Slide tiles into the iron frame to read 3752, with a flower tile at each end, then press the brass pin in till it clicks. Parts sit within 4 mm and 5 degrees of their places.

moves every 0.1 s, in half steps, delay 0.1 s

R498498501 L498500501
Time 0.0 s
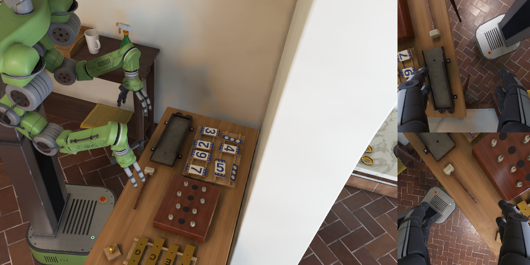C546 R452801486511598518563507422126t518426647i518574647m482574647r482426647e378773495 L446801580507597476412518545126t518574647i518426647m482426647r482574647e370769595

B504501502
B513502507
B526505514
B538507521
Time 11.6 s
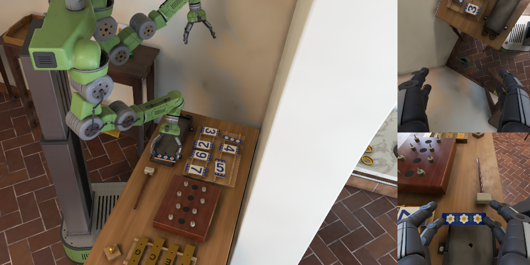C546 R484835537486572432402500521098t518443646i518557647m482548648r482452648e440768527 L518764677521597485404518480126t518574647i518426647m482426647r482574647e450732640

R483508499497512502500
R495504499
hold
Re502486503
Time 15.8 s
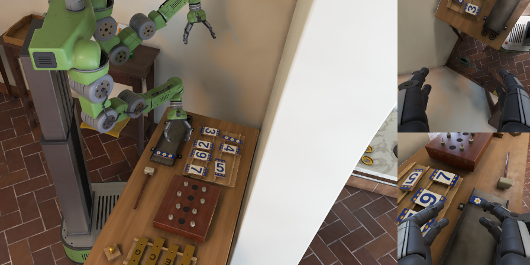C546 R501834563515574434403499476065t518457646i518537647m482537647r482463647e447767544 L518764677521597485404518480126t518574647i518426647m482426647r482574647e450732640

R581500557507432500500t500504500i500494499m500494499r500506499
R581498557508432502500t500515497i500474493m500474493r500525493
R582498556507430503500t500503500i500499500m500499500r500501500
R582500556507430503500t500512498i500489497m500489497r500511498
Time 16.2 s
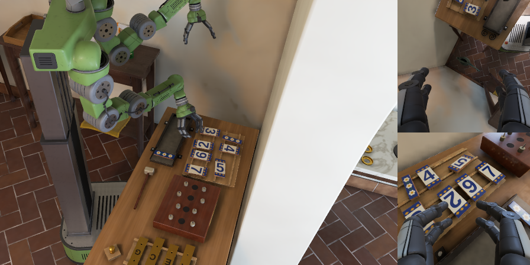C546 R519834576542576451425499434045t518466646i518527645m482527645r482473645e448768546 L518764677521597485404518480126t518574647i518426647m482426647r482574647e450732640

R581502554507432503500t500497501i500513503m500513503r500488503
R572508546505440504500t500497501
R558516538504448502500i500510502m500510502
R539518526503462501500
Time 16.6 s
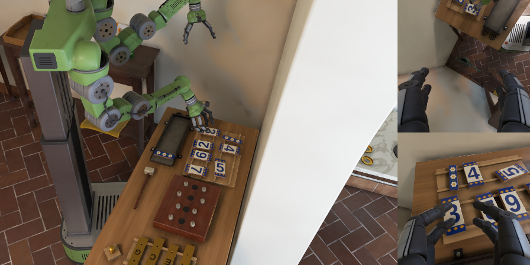C546 R536835588556579476462499407042t518470646i518528646m482528646r482472646e452769545 L518764677521597485404518480126t518574647i518426647m482426647r482574647e450732640

R522514513503476501500
R509506504503488501500
R502502499
hold
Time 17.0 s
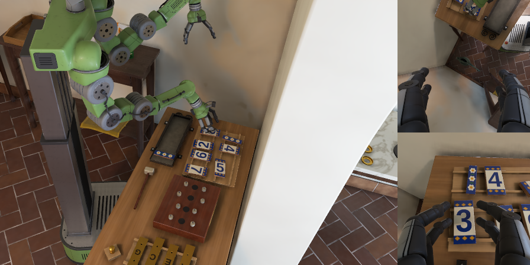C546 R542838592559580488481499402048t518468647i518532647m482532647r482468646e454770544 L519764677521597485404518480126t518574647i518426647m482426647r482574647e450732640

hold
hold
R496510498
R495520496502498499500
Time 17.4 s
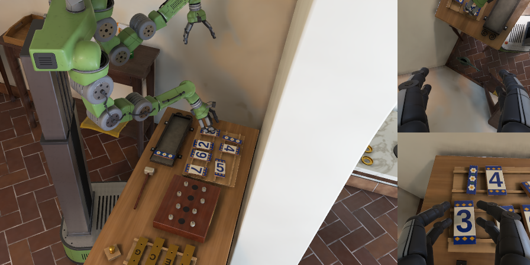C546 R542838592559580489481500402048t518468647i518532647m482532647r482468646e454770544 L518764677521597485404518480126t518574647i518426647m482426647r482574647e450732640

R495522496
R497518495
R499508498
hold
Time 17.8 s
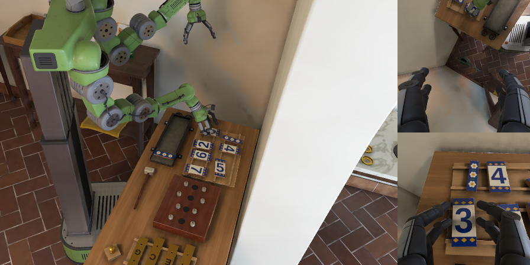C546 R542842592559580490482500402048t518468647i518532647m482532647r482468646e454771544 L518764677521597485404518480126t518574647i518426647m482426647r482574647e450732640

hold
hold
Rm500488501r500512501
Rm500480495r500520495
Rm500480494r500520494
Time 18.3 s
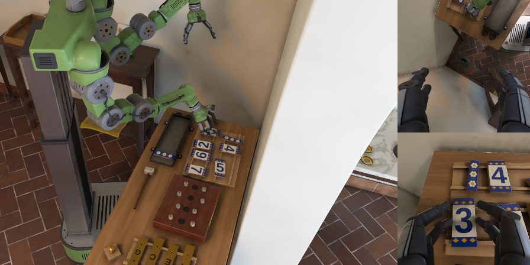C546 R542842592559580490482501402048t518468647i518532647m482528647r482472647e454771544 L518764677521597485404518480126t518574647i518426647m482426647r482574647e450732640

Rm500480493r500520493
hold
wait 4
R494488494
R488474488500502500500
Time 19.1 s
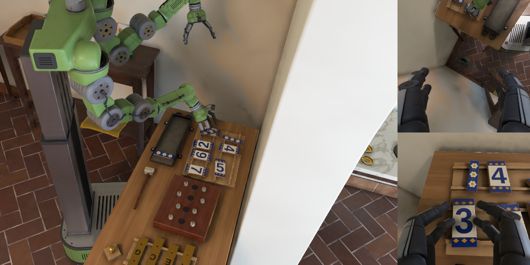C546 R542842592559580490482501402048t518468647i518532647m482526646r482474646e454771544 L518764677521597485404518480126t518574647i518426647m482426647r482574647e450732640

R476458475
R456456459500502500500
R439470441500504500500
R428484431
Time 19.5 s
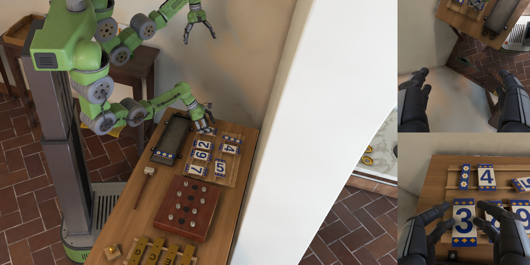C546 R536835586559580489481501402048t518468647i518532647m482526646r482474646e448773538 L519764677521597485404517480126t518574647i518426647m482426647r482574647e450732640

R423496427499504498500
R422498425
R422500425498504501500
R422500425498504501500
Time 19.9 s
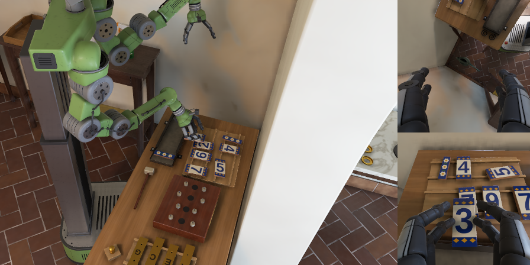C546 R520834571559580488479501402048t518468647i518532647m482526646r482474646e434776523 L518764677521597485404517480126t518574647i518426647m482426647r482574647e450732640

R422500425500504500500
R421500424499504498500
R420500425499504498500
R420502425498504501500
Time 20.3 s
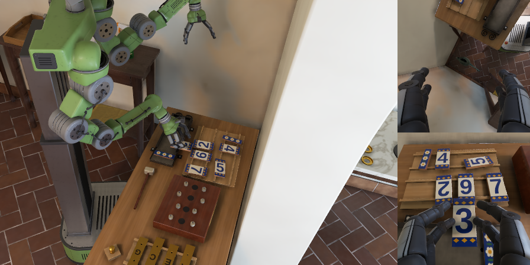C546 R504834556559580487477501403048t518468647i518532647m482526646r482474646e420776507 L518764677521597485404517480126t518574647i518426647m482426647r482574647e450732640

R422502425498504501500
R425502426500504500500
R433512435500504500500
R447520450
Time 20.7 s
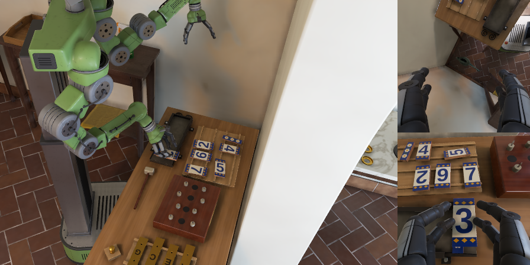C546 R488834541558580486475501403048t518468647i518532647m482526646r482474646e408772491 L518764677521597485404517480126t518574647i518426647m482426647r482574647e450732640

R466526467498502501500
R483522483
R493512492500502500500
hold
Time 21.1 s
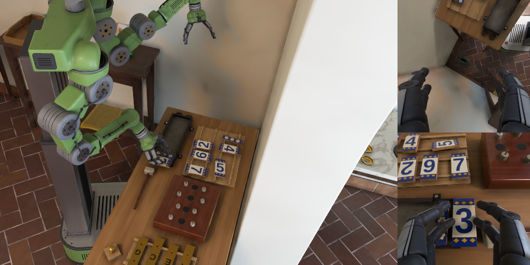C546 R482839535558580484474500404048t518468647i518532647m482526646r482475646e403772483 L518764677521597485404518480126t518574647i518426647m482426647r482574647e450732641

Re500540496
R497500499
hold
Re501534497
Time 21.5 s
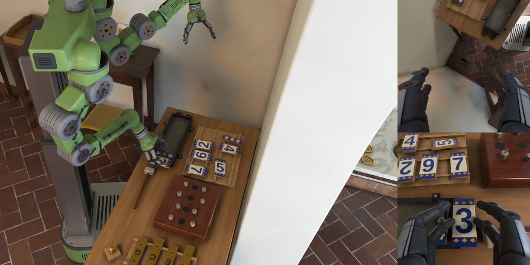C546 R482839535558580484473501404048t518468647i518532647m482526646r482475646e403773483 L518764677521597485404518480126t518574647i518426647m482426647r482574647e450732640

hold
hold
R501506506
R505514516
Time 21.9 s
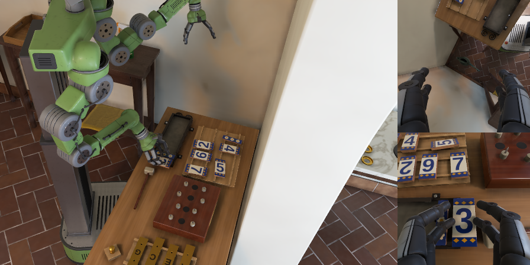C546 R482839535558580484473501404048t518468647i518532647m482526646r482475646e403775483 L518764677521597485404518480126t518574647i518426647m482426647r482574647e450732640

R508516528
R507512535
R509506542
R511506545
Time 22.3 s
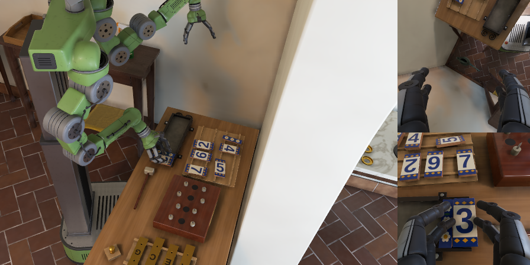C546 R484842542558580484473501404048t518468647i518532647m482527647r482476646e407777487 L518764677521597485404518480126t518574647i518426647m482426647r482574647e450732640

R515504552m500477492r500517495
R515504556m500475492r500515496
R509504539
R499500498500500500500m500474493r500514495
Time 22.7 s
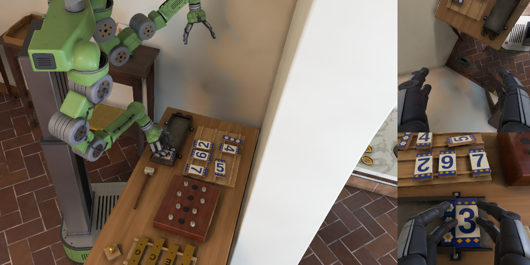C546 R487842552558580483473500404048t518468647i518532647m482534648r482483644e413780495 L518764676521597485404518480126t518574647i518426647m482426647r482574647e451732640

Rr500512495
Rm500474493r500517493
Rm500477493r500521491
hold
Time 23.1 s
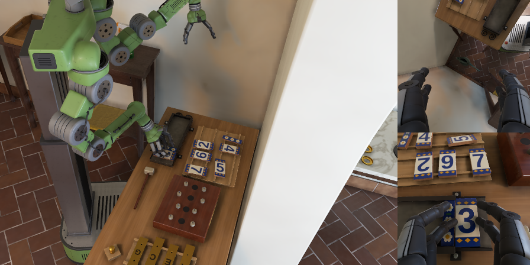C546 R487842551558580483473500404048t518468647i518532647m482531648r482480645e413780495 L518764677521597485404518480126t518574647i518426647m482426647r482574647e450732641

hold
R499502494500500500500
R497502490496500500500
R497504490494502501500m500478493
R498504497496502500500
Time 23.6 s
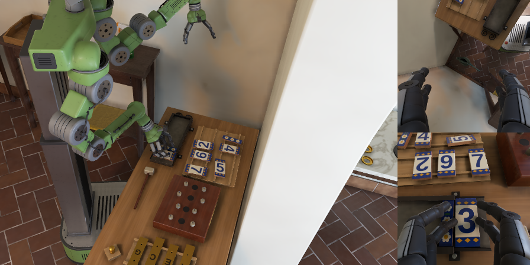C546 R487842550557580482473498404048t518468647i518532647m482531648r482480645e413780495 L518764677521597485404518480126t518574647i518426647m482426647r482574647e450732641

R500504504
R502502511
R503502521
R508500533500500500500
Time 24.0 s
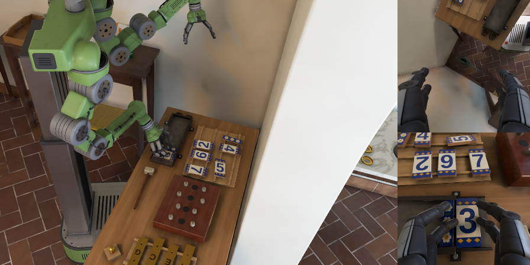C546 R487842552557580480472496404048t518468647i518532647m482533648r482481645e414780497 L518764677521597485404518480126t518574647i518426647m482426647r482574647e450732640

R510500540
R513500546
R509500539
R508498528
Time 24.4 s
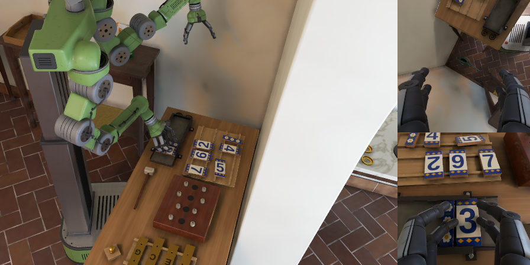C546 R489842560557580480472496404048t518468647i518532647m482533648r482482644e418781504 L518764677521597485404518480126t518574647i518426647m482426647r482574647e450732640

R504498514
R500498504
hold
hold
Rm500509500r500489500
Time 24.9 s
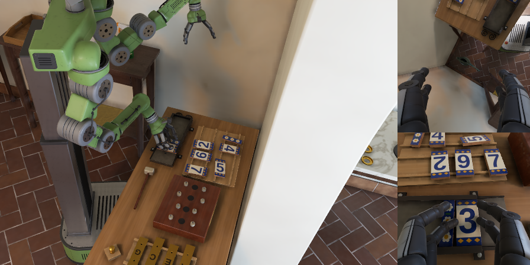C546 R490842563557580480472496404048t518468647i518532647m482533648r482482644e420782507 L518764677521597485404518480126t518574647i518426647m482426647r482574647e450732640

Rm500515499r500488499
Rm500519499r500489498
R499500498m500509500r500487499
Rm500498500r500492500
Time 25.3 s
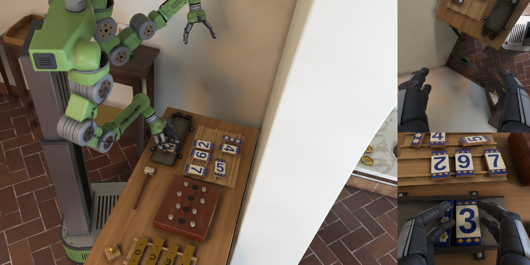C546 R490842563557580480472496404048t518468647i518532647m482544647r482473643e420782507 L518764677521597485404518480126t518574647i518426647m482426647r482574647e450732640

Rm500492501r500495502
Rr500497503
Rr500500503
Rm500498500r500501503
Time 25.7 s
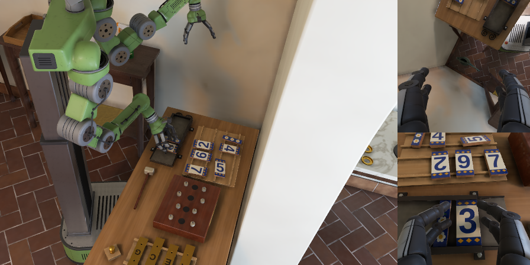C546 R490842563557580480472496404048t518468647i518532647m482541648r482468644e420782507 L518764677521597485404518480126t518574647i518426647m482426647r482574647e450732640

Rr500501503
hold
Rr500498501
R500500496r500495498
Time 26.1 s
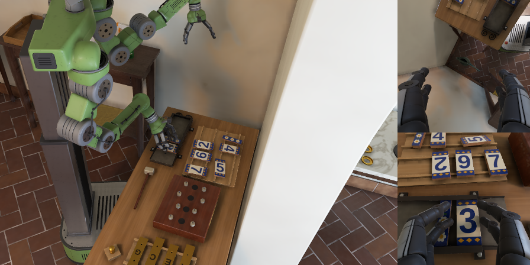C546 R490842563557580481472497404048t518468647i518532647m482540648r482471646e420782507 L518764677521597485404518480126t518574647i518426647m482426647r482574647e450732640

R501490495r500493496
R505476490500498500500r500492496
R521464476r500498499
R535462458502498499500m500501499r500502502
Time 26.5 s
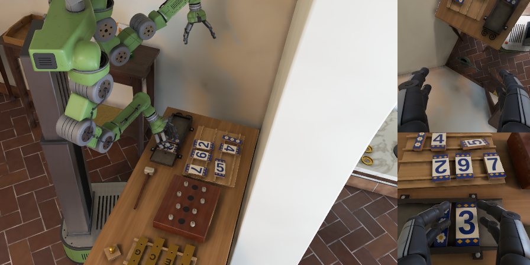C546 R491839562557580481473496404048t518468647i518532647m482540648r482465643e420781506 L519764677521597485404518480126t518574647i518426647m482426647r482574647e450732640

R553472440502496499500r500504503
R563486430502496499500r500504503
R569496424502496499500
R570498423502496499500
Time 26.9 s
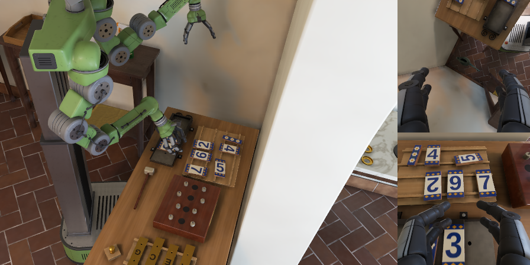C546 R503834550557580484475498403048t518468647i518532647m482540647r482468646e416780503 L518764677521597485404518480126t518574647i518426647m482426647r482574647e450732640

R572498422502496499500
R570500423502496499500
R561510431500496500500
R549518442500496500500
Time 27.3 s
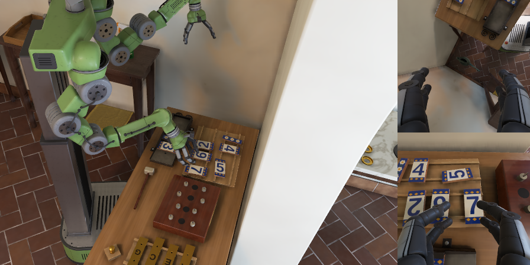C546 R518834534557581487478499402048t518468647i518532647m482541647r482469646e414780504 L518764677521597485404518480126t518574647i518426647m482426647r482574647e450732640

R535518461
R520514474502498499500
R507508489
hold
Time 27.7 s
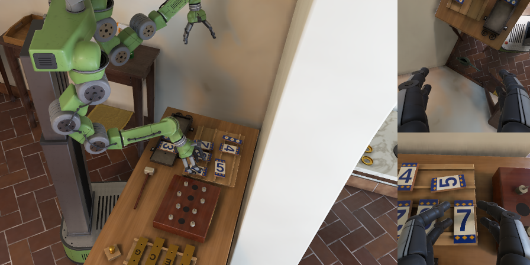C546 R524838527557581488480500402048t518468647i518532647m482541647r482469646e417782507 L519764677521597485404518480126t518574647i518426647m482426647r482574647e450732640

hold
hold
R498508504
R499516510
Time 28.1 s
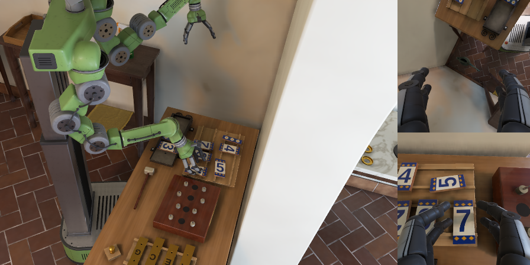C546 R524838527557581488480500402048t518468647i518532647m482541647r482469646e417782507 L518764677521597485404518480126t518574647i518426647m482426647r482574647e450732640

R498522508
R497520502
R497512499
R499502498
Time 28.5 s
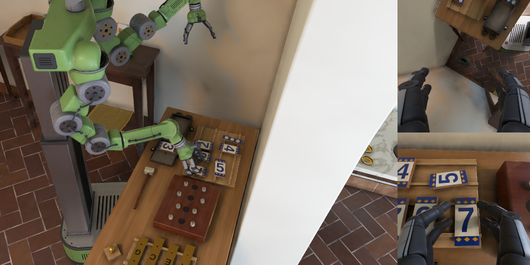C546 R524842529557581488480500402048t518468647i518532647m482541647r482469646e417783507 L519764677521597485404518480126t518574647i518426647m482426647r482574647e450732640

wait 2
Rm500490500r500510500
Rm500487502r500515499
Rm500479496r500520494
Rm500479495r500520493
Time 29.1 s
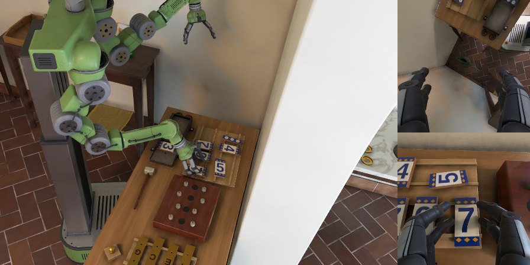C546 R524843529557581488480500402048t518468647i518532647m482534647r482476646e417783507 L518764677521597485404518480126t518574647i518426647m482426647r482574647e450732640

Rm500479495r500520492
Rm500480494
hold
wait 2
R495488503
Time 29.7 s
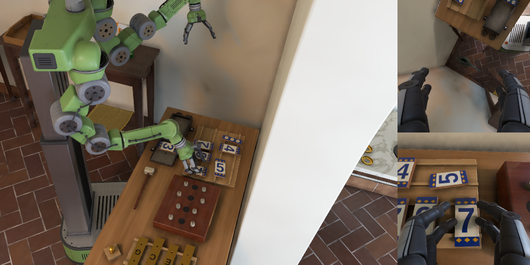C546 R524842529557581488480499402048t518468647i518532647m482530647r482479646e417783507 L518764677521597485404518480126t518574647i518426647m482426647r482574647e450732640

R490476511
R478460530501502497500
R457458549
R437466561500504500500
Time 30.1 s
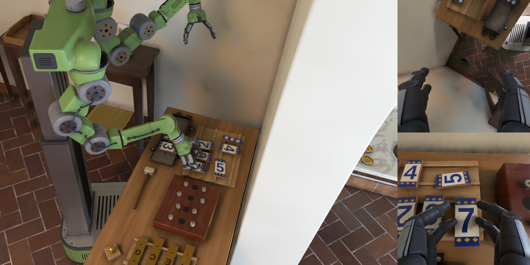C546 R521837533558581488479500402048t518468647i518532647m482530647r482479646e416782506 L519764677521597485404518480126t518574647i518426647m482426647r482574647e450732640

R422482561500504500500
R407492544500506500500
R398498521
R397500492501504502500 L498498497
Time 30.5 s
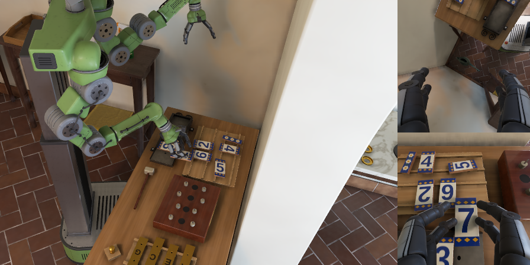C546 R504833544558580485476500403048t518468647i518532647m482530647r482479646e413780501 L518764677521597485404517480126t518574647i518426647m482426647r482574647e450732640

R401504471501504502500
R415512460500504500500
R434522460500504500500
R461526470
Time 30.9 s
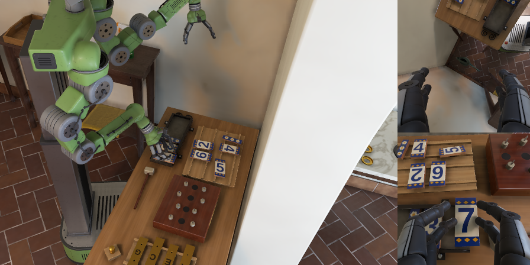C546 R486835539557580484474500403048t518468647i518532647m482530647r482479646e405776488 L518764677521597485404518480126t518574647i518426647m482426647r482574647e450732640

R481524484
R492514495
hold
hold
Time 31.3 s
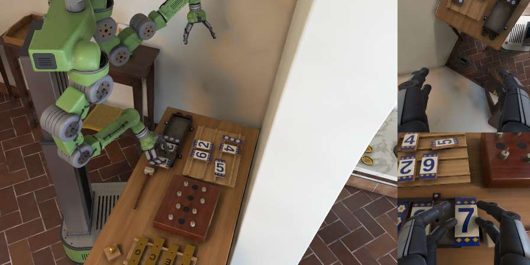C546 R482839536557581484473500404048t518468647i518532647m482530647r482479646e403776483 L518764677521597485404518480126t518574647i518426647m482426647r482574647e450732640

hold
R501506506
R505514516498502501500
R507516524
R509514530
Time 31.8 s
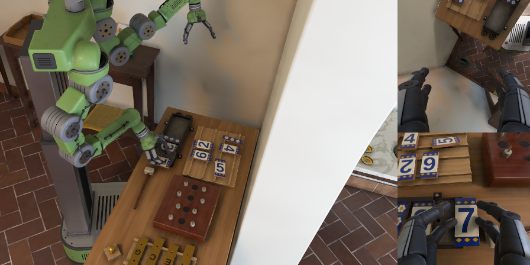C546 R483840537557581483473499404048t518468647i518532647m482530647r482479646e405777485 L518764677521597485404518480126t518574647i518426647m482426647r482574647e450732640

R508510533
R507504535
R508504537
R509502539
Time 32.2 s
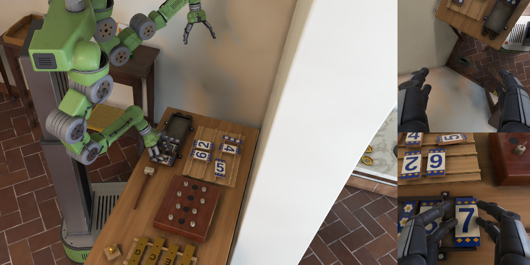C546 R485842544556581482472499404048t518468647i518532647m482531647r482480646e410779490 L518764677521597485404518480126t518574647i518426647m482426647r482574647e450732640

R511502542
R512502547
R515500552
R515500552
